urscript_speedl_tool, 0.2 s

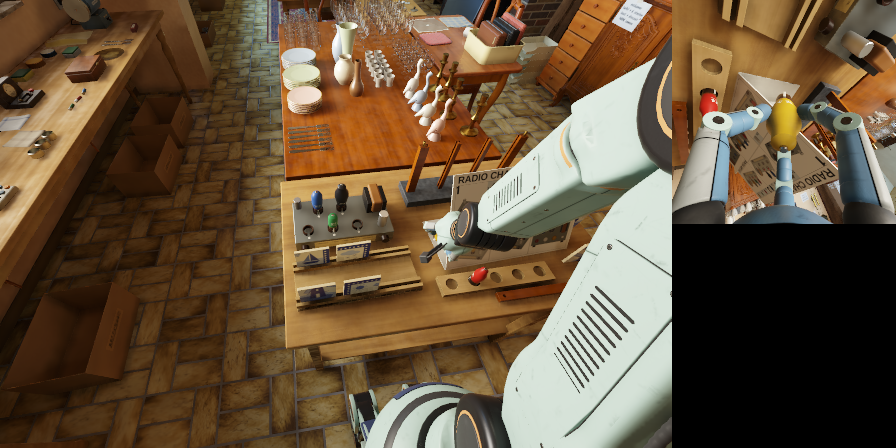R 277 580 383, 12 86 50, -12 -49 87, 35, tips 0 -25 146, 21 13 146, -23 13 146. Base. Camera 769, 0 81 59, 100 0 0

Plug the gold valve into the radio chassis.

speedl(in_tool([0.212, 0.173, 0.054, 0.18, 0.43, -1.38]), a=5)
rq_move(219)
set_thumb([0.000, 0.000, 0.000])
set_index([0.000, 0.000, 0.000])
set_middle([0.000, 0.000, 0.000])
set_base([0.000, 0.000, 0.00])
